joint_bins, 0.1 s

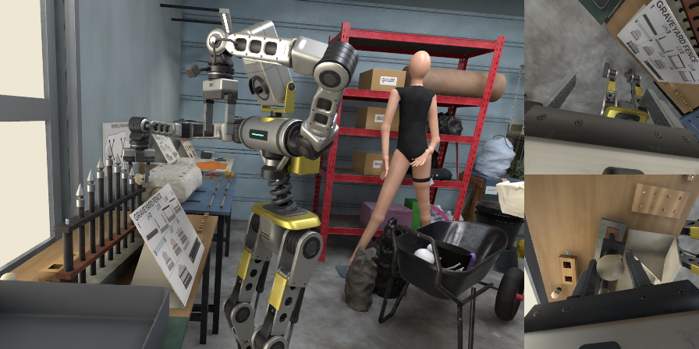R joints 79 62 -76 102 -94 95 139, 439 -311 272, 0 -1 -100, -99 17 0, 45. L joints 146 44 -114 105 131 -97 56, 357 188 505, 0 0 -100, 0 -100 0, 110. Torso joints 467. Base. Camera 733 967 541, -55 -82 -17, -83 55 7

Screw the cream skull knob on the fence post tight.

128 128 128 128 128 128 128 105 128 128 128 128 128 128 128 255 128 128 128 128
